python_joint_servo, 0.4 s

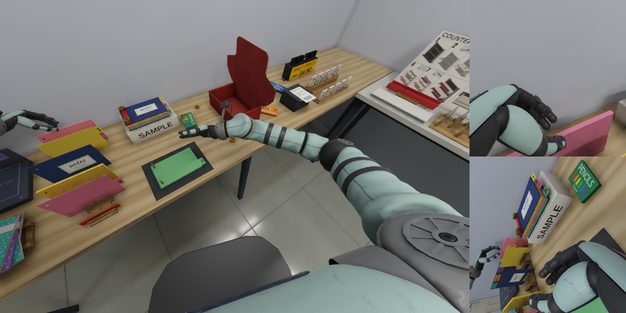R joints 56 39 -56 87 -65 31 -118, 529 42 149, -21 95 22, 64 30 -71, 23, tips 12 22 105, 18 57 106, 3 58 105. L joints 57 55 -17 39 105 -63 23, 678 474 134, 21 -57 -80, -94 -35 0, 19, tips 12 -24 104, 18 -55 105, 4 -55 105. Torso joints 232. Base. Camera 141 -19 544, 54 -17 -82, -25 -97 4
right.servo_j([0.974, 0.679, -0.976, 1.521, -1.127, 0.533, -2.063])
right.gripper.move(0.023)
right.move_thumb(0.012, 0.022, 0.105)
right.move_index(0.018, 0.057, 0.106)
right.move_middle(0.003, 0.058, 0.105)
left.servo_j([0.987, 0.967, -0.301, 0.676, 1.826, -1.105, 0.402])
left.gripper.move(0.019)
left.move_thumb(0.012, -0.024, 0.104)
left.move_index(0.018, -0.055, 0.105)
left.move_middle(0.004, -0.055, 0.105)
torso.move(0.232)
base.move(0.000, 0.000, 0.000)

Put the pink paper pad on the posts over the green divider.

right.gripper.move(0.024)
right.move_index(0.018, 0.057, 0.105)
left.servo_j([0.967, 0.922, -0.281, 0.617, 1.820, -1.052, 0.315])
left.move_index(0.017, -0.055, 0.105)
